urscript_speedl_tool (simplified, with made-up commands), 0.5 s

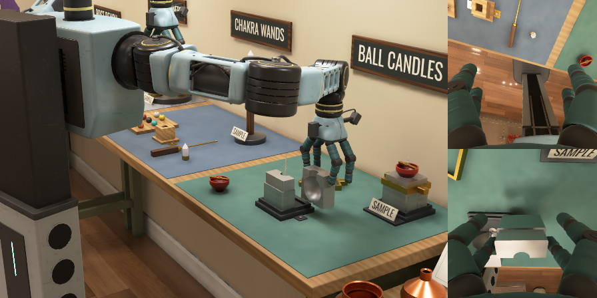R 225 537 1386, 0 100 0, 54 0 -84, 88, tips 18 -52 131, 19 52 131, -19 39 131, -19 -42 131. L -166 347 1759, 0 100 0, 73 0 -69, 112, tips 19 66 131, 19 -66 131, -19 -66 131, -19 66 131. Camera 643, 0 33 94, 100 1 0

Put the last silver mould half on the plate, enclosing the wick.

right: speedl(in_tool([-0.021, -0.104, 0.006, 0.01, 0.01, 0.06]), a=5)
right: rq_move(56)
right: set_thumb([0.000, 0.000, 0.000])
right: set_index([0.000, 0.000, 0.000])
right: set_middle([0.000, 0.000, 0.000])
right: set_ring([0.000, 0.000, 0.000])
left: speedl(in_tool([0.000, 0.000, 0.000, 0.00, 0.00, 0.00]), a=5)
left: rq_move(0)
left: set_thumb([0.000, 0.000, 0.000])
left: set_index([0.000, 0.000, 0.000])
left: set_middle([0.000, 0.000, 0.000])
left: set_ring([0.000, 0.000, 0.000])
